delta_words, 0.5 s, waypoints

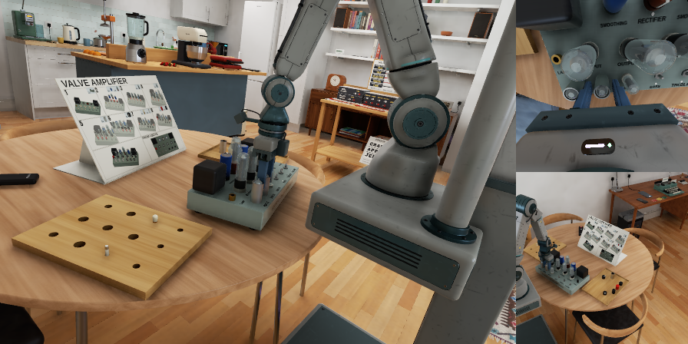R 55 301 744, 0 100 0, 34 0 94, 37. Base. Camera 1128, 5 35 93, 99 -13 0

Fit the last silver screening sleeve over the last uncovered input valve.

R left 5 up 84 away 16 tipaway 0 open 7 B500500500
